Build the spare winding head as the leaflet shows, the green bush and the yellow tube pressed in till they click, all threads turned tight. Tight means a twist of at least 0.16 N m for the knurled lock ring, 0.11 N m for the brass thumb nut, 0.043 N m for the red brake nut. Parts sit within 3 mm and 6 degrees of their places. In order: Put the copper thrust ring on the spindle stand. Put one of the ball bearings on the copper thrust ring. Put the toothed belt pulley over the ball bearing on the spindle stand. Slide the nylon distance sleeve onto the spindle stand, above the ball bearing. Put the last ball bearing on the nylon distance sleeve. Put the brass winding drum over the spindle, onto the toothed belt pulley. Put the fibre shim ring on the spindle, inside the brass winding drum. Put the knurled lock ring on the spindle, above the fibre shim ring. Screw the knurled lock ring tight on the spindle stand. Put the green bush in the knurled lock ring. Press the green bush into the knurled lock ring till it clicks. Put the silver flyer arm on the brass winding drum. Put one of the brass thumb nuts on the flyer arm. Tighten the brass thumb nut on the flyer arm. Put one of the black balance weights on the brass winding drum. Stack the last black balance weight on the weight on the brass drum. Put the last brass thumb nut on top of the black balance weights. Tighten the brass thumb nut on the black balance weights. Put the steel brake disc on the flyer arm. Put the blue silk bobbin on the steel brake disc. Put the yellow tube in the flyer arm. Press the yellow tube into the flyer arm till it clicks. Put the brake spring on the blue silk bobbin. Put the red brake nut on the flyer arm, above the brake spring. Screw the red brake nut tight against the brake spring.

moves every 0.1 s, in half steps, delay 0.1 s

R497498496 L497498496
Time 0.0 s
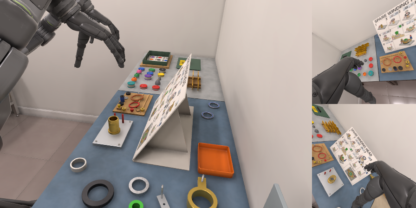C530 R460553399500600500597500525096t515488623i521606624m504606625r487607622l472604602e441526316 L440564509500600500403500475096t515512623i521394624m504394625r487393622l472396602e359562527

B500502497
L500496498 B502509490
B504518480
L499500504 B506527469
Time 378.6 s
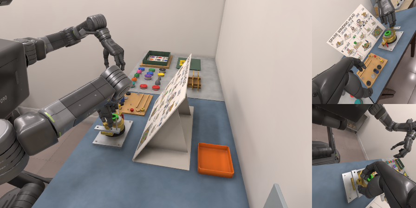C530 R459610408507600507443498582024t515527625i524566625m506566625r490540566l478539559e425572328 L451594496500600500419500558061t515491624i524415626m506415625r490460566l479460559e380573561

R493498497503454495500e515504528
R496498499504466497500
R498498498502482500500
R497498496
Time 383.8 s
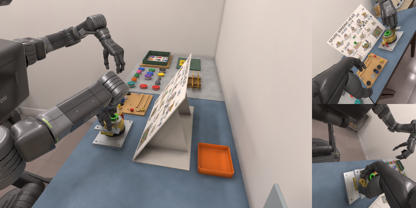C530 R458613408510599509442498582023t515527625i524566626m507566625r490540566l478539559e424574326 L451594496500600500418500558061t515491624i524415626m506415625r490460566l479460559e380573561

R498498498500456500500t500503499i499497499m500499500
R498498498500464500500t501507498i499495498m499497499r500501499l501500499e516496532
R500498498500476500500t500502500i500498500m499500500r500501500l501500500
Rt500505499i500498500m500499499l501500500
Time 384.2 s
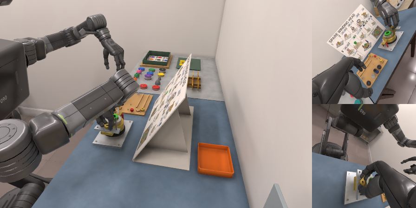C530 R458614408506599512421498561019t515530624i523563625m506565625r490540565l478540559e428575333 L451594496500600500419500558061t515491624i524415626m506415625r490460566l479460559e380573561

R498498498500496500500t500509498i499497499m500497499r500500497l500500498
Rt501511497i499495499m500495499
Rl500500497
Ri500496499r500500497
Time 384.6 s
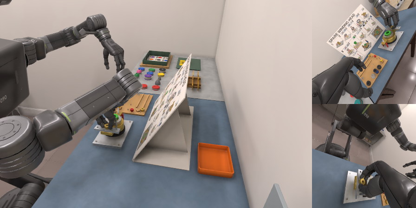C530 R458613408506599512417498556014t515533624i523561625m506562624r490540563l479540557e429575334 L451594496500600500419500558061t515491624i524415626m506415625r490460566l479460559e379573561

R496498501t500507498i500497499l501501498
R496498501500498500500t500505499i500498500m500499500r500500497l501501498
Rt500503499i500499500m500501500r500500497l500501498
R498498500500498500500t500502500r499501498
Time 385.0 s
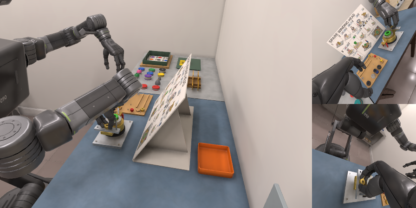C530 R458613408506599512417498556014t516532624i524561625m506561624r490540560l479540555e429575334 L451594496500600500419500558061t515491624i524415626m506415625r490460566l479460559e379573561

Ri500501500r499501500
Rt499502500m500501501r500501502l500499501
Rt499501500r500500503l500499502
Rr500500503l501499503
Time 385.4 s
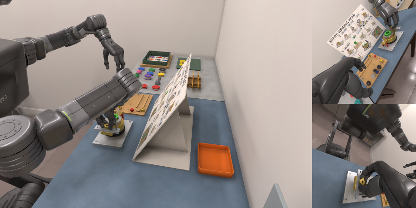C530 R458613408505599512417498555016t516531624i524561625m506562624r490541559l478541554e429575335 L451594496500600500418500558061t515491624i524415626m506415625r490460566l479460559e379573561

R498500498500496500500m500501500
Rr500500502
Rl500500501
Rt500501499
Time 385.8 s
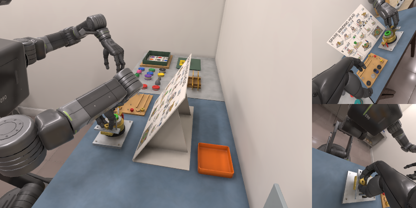C530 R458614408505599512416498554017t515530625i524561625m506564625r490541562l479540557e429575335 L451594496500600500418500558061t515491624i524415626m506415625r490460566l479460559e379573561

Rl500500501
Rr500499501
Rt500501500
R498498498502498498500t500504500i500499500m500499500
R498498498502496498500t500504499r500501498l500500499
Rt500505499m500498500l500500498
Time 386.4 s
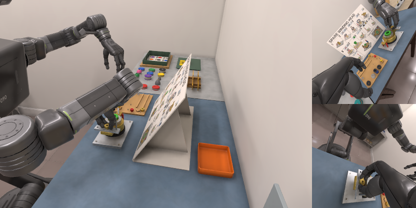C530 R458614408506599513415498553017t515531624i524561625m506563625r490540564l479540558e429575335 L451594496500600500419500558061t515491624i524415626m506415625r490460566l479460559e379573561

Rt500504499r500501498
Rt500503500
Rt500502500
Rm500501500r500500501l501500501
R498498498500498500500t500502499
Rr500499501
R498498498500498500500r500499501l500500501
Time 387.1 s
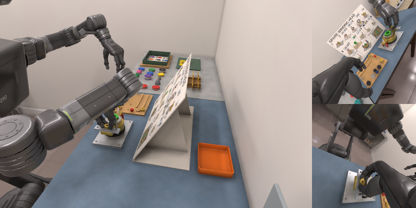C530 R458614408506599513415498552016t515531625i524561625m506562625r490541563l479540557e429575335 L451594496500600500419500558061t515491624i524415626m506415625r490460566l479460559e379573561

R498498498500498500500t500501500
hold
Rr500500501
hold
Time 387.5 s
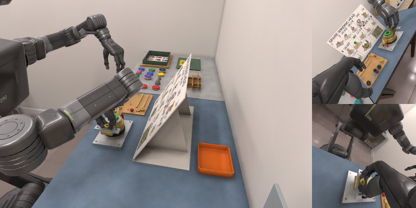C530 R458614408505599513414498551017t515530625i524561625m506563625r490540564l479540558e429575336 L451594496500600500418500558061t515491624i524415626m506415625r490460566l479460559e379573561

hold
R500498498500498500500
R500498498500496500500
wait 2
R498498498500498500500
R498498498500496500500
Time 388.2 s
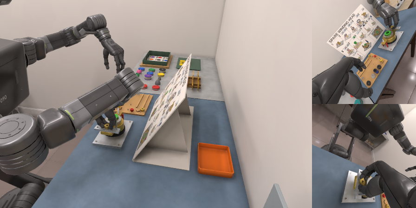C530 R458614408505599513413498549016t515531624i524561625m506563625r490540564l479540558e430575336 L451594496500600500419500558061t515491624i524415626m506415625r490460566l479460559e379573561

hold
hold
R498498498500498500500
R498498498500496500500
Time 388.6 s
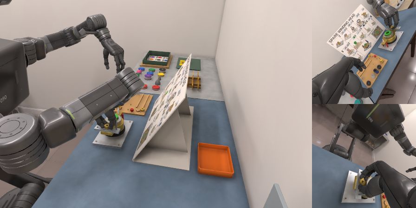C530 R458614408505599513412498548016t515531624i524561625m506563625r490540564l479540558e430575337 L451594496500600500419500558061t515491624i524415626m506415625r490460566l479460559e379573561

hold
hold
R498498498500498500500
R498498498500496500500
hold
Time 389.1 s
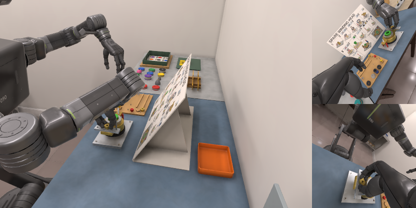C530 R458614408504599513411498546016t515531625i524561625m506563625r490540564l479540558e430575338 L451594496500600500419500558061t515491624i524415626m506415625r490460566l479460559e379573561

hold
R500498498502498500500
R500498498502496500500
hold
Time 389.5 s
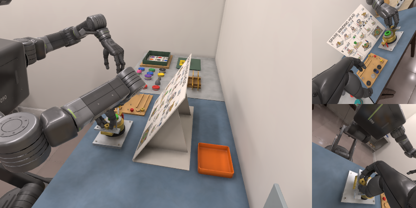C530 R458613408504599513410498544016t515531625i524561625m506563625r490540564l479540558e430575338 L451594496500600500419500558061t515491624i524415626m506415625r490460566l479460559e379573561

R498498498
hold
hold
R498498498500498500500
R498498498500496500500
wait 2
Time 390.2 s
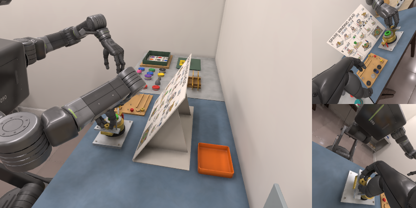C530 R458613408504599513409498542016t515531625i524561625m506563625r490540564l479540558e431575339 L451594496500600500418500558061t515491624i524415626m506415625r490460566l479460559e379573561

Rt500503500l500500501
Rt500510498i499496499m500496499r500500499l501500500
R500498498500502500500t501518494i499492497m500493497r500500497l500500498
Rt502522491i498489496m500491496
R498498498500502500500t502519493m500493497r500500497l500500498
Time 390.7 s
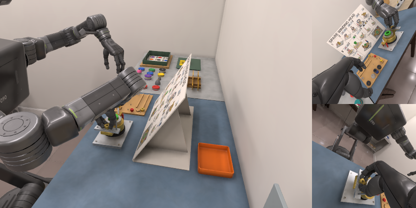C530 R459613408504599513409498542012t515534624i524561625m506560624r490540562l479540557e431575339 L451594496500600500419500558061t515491624i524415626m506415625r490460566l479460559e379573561

Rt502516495i498491497m499494498r500500497l501501498
Rl501501498
R498498498500504500500t502516494r500501497l500501498
R496498499500516500500
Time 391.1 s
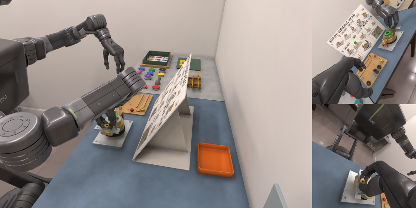C530 R459613408504599513410498543012t515534624i523561625m505560624r490540559l479541554e431575338 L451594496500600500419500558061t515491624i524415626m506415625r490460566l479460559e379573561

R496498499500528500500t503516494l500500498e489496474
R496498499500534500500t503518494i499490497m500494497r499501498l500501498
R498498498500536500500t504517494i499491497m500495497
R498498498502536500500r499501499
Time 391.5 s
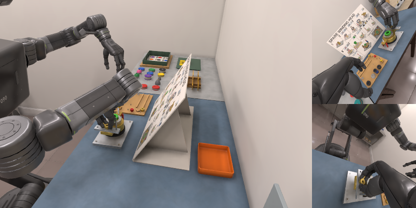C530 R458614408506599512420498560011t514534624i524560625m505560624r490542557l478541552e429575334 L451594496500600500418500558061t515491624i524415626m506415625r490460566l479460559e380573562

R498498498502536500500t504518494r500502499
R496498499500536498500t505521492i498490496m500493497
R496496501500534500500t505518493
R498496500500526500500t505517494i498492497m500494497e486492478
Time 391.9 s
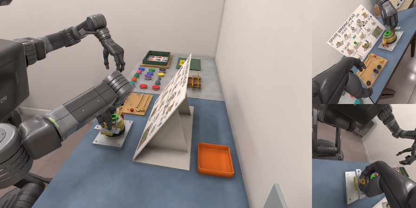C530 R458614408509599510438498578011t514534624i524559625m506561624r490543556l478542551e425575328 L451594496500600500419500558061t515491624i524415626m506415625r490460566l479460559e380573562

R498498500502518500500i498493498m500494498
R498496500502512500500
R498498500500512500500t504518494i498492497m500492497
R498498500500512500500t504521493i498491497m500491496
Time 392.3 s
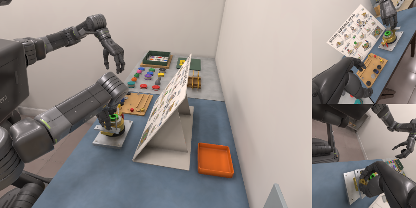C530 R458614408510599509448497585011t515534624i524559625m506561624r490543556l478542551e423574325 L451594496500600500419500558061t515491624i524415626m506415625r490460566l479460559e380573561

R498498500500514498500t505523491i498490496m500490495
R498498500500520500500t505524490m500489495
R498498500500528500500
R498498500500534500500
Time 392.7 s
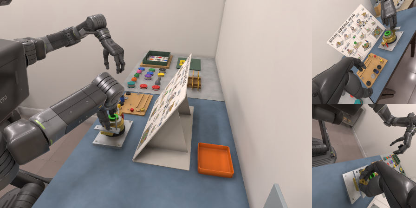C530 R458614408511599507459498591010t514534624i524558624m507561624r490543556l478542551e421574323 L451594496500600500419500558061t515491624i524415626m506415625r490460566l479460559e380573561

R498496500500536500500
R498496500500536500500e484484481
R498498500502536498500
R498496500502536498500t508523491
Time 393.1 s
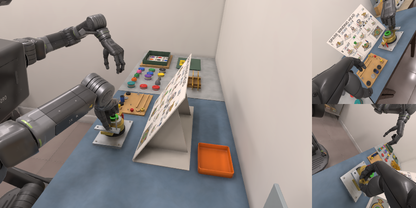C530 R458614408513599504483498599010t513535623i524558624m507561624r490543556l478542551e418572319 L451594496500600500419500558061t515491624i524415626m506415625r490460566l479460559e380573561

R498496500500536500500
R498498500500536500500
R498498500500534500500
R498496500500522500500
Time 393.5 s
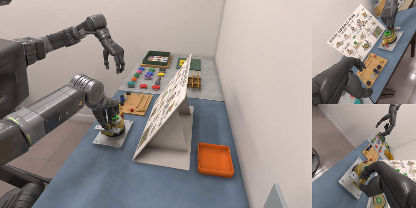C530 R458614408514599501508498600010t513535624i524557624m507561624r490543556l478542551e416570316 L451594496500600500418500558061t515491624i524415626m506415625r490460566l479460559e380573561

R500496500
hold
Rt509523490m498488494
hold
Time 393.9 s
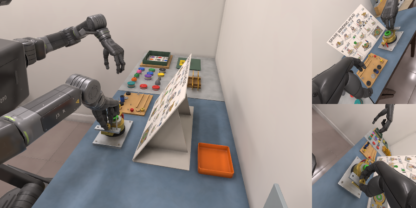C530 R458614408513599500515498599010t513535624i524557624m507561624r490543556l478542551e415569315 L451594496500600500419500558061t515491624i524415626m506415625r490460566l479460559e380573561

R498498500500508500500
R498496500500518500500e498486498
R498496500500526498500
R500496500500530498500
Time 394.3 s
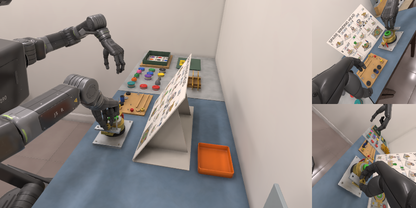C530 R458614408513599499522498597009t514535623i524557624m505561624r490543556l478542551e415568315 L451594496500600500419500558061t515491624i524415626m506415625r490460566l479460559e380573561

R500496500500532500500
R500496500500532500500
R500496500502526500500t510523491
hold
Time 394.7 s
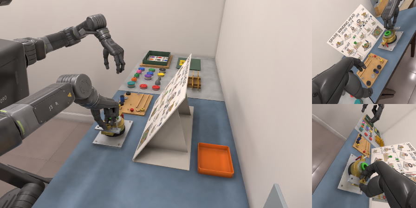C530 R458614408513599496542498591009t514535623i524557624m505561624r490543556l478542551e415565315 L451594496500600500418500558061t515491624i524415626m506415625r490460566l479460559e380573561

hold
Rt501520492i498491497m501485493
Rt493509496i499495499m501491497
Rt492508496i499492497m501492497
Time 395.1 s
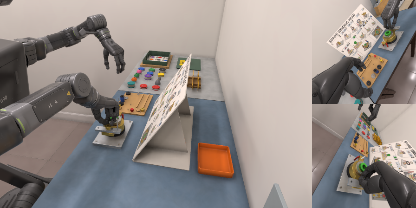C530 R459613409513599496545497589000t526549619i523555624m506557623r490543556l478542551e415565315 L451594496500600500418500558061t515491624i524415626m506415625r490460566l479460559e380573561

R497498496500500500500t493509495i498491496
Rt493511495i498489496m500491496
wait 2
Rt494511495
Rt493504498i499493497m499495498r500499502l501499501
Rt491490503i500502500m500503501r500498505l501499502
Rt490480505i500509501m500509502r500496507l501498507
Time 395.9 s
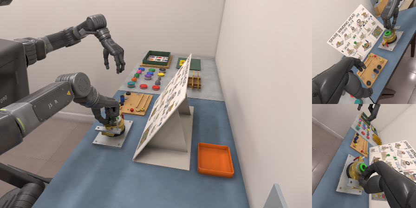C530 R459613409513599497546497589000t526549619i524557625m506557623r490543556l478542551e415565315 L451594496500600500419500558061t515491624i524415626m506415625r490460566l479460559e380573561

Rt490479505i500509501m500510502r500498507
Rt489478504
Rt490481503m500502500r500501503l500500502
Rt494492501i500500499
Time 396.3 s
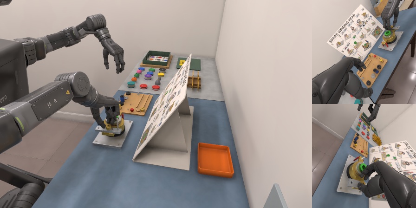C530 R458613409513599496546497589021t517530624i524566626m506566625r490540564l479540558e415565315 L451594496500600500419500558061t515491624i524415626m506415625r490460566l479460559e380573561

Rt500501500m500499500r500500501
Rt503505500
Rt503505500
hold
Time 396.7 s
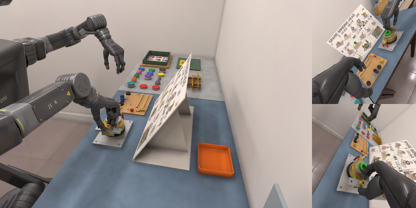C530 R458613409513599496546497589026t513525625i524566625m506566625r490540566l479540559e415565315 L451594496500600500419500558061t515491624i524415626m506415625r490460566l479460559e380573561

hold
R497500496500484500500
R495500495498468500500
R497500494498452500500
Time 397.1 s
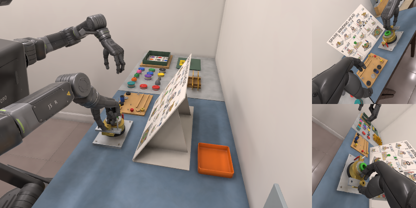C530 R458613409513599497542498591023t515528625i524566625m506566625r490540566l479540559e415565315 L451594496500600500418500558061t515491624i524415626m506415625r490460566l479460559e380573561

R497500496500442500500
R499500496502436500500
R499498496500434500500
R500498498500434498500
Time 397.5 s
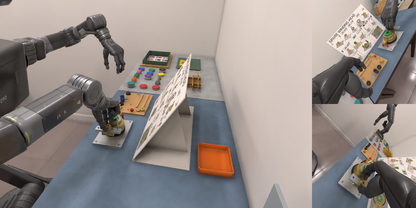C530 R458614408513599501505498600023t515528625i524566625m506566625r490540566l479540559e416569316 L451594496500600500418500558061t515491624i524415626m506415625r490460566l479460559e380573561

R498498498500434498500e526514532
R498498498500434500500
R500498498500434500500
R500500498500434500500
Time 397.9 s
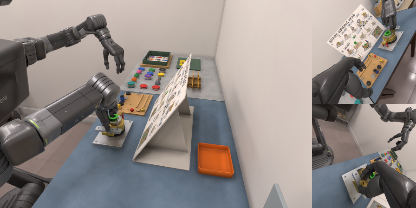C530 R458614408512599507459498591023t515528625i524566625m506566625r490540566l479540559e421573322 L451594496500600500419500558061t515491624i524415626m506415625r490460566l479460559e380573561

R500500498500436500500i500499501m500498500e531502549
R500498498500446500500t499505499i500499500m500498499
R500498498500458498500t500514497i499496499m500495498r500500498l500500499
R498498498500476498500t501522493i499492497m500492496r500500497l500500497
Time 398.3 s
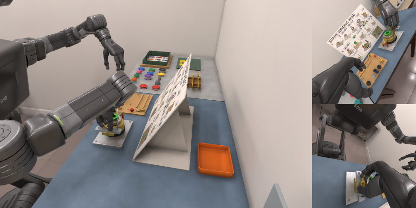C530 R458614408507599512424497565023t516527625i524565626m506564625r490540566l479540559e427574331 L451594496500600500418500558061t515491624i524415626m506415625r490460566l479460559e380574561

Rt501521493i499492498m500492497r500500497
Rt498495501i501502501m500502501r500500502l500500501
R498498500i501503502m500502502r500500502l500499502
Rt497494502i501504502r500500502l500500502
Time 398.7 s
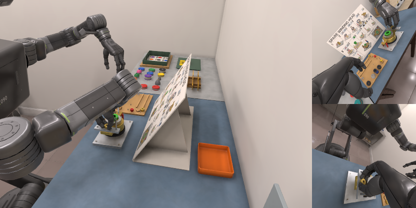C530 R458614408506599513418498557012t517534624i523561624m506562624r490540564l479540557e428575333 L451594496500600500419500558061t515491624i524415626m506415625r490460566l479460559e380574561

R500498500500500500500t497496501i500501501r500500501
R500498500500498500500t499500500
R500498500500496500500t501502499i500500499
hold
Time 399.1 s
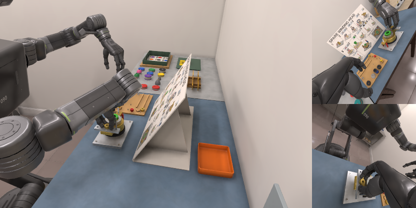C530 R458614408506599513417498556020t514528625i524564626m506564626r490540566l478539559e429575334 L451594496500600500418500558061t515491624i524415626m506415625r490460566l479460559e380574562

hold
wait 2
R497498496500498500500
hold
R498498498500498500500
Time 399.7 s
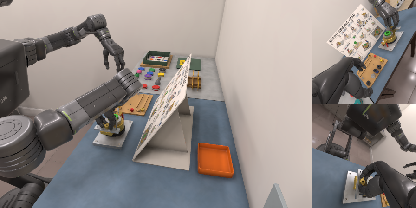C530 R458614408506599513416498555019t515530624i524564625m506564626r490540566l478539559e429575335 L451594496500600500419500558061t515491624i524415626m506415625r490460566l479460559e380574561

hold
hold
hold
R499498496500498500500
R499496496500496500500
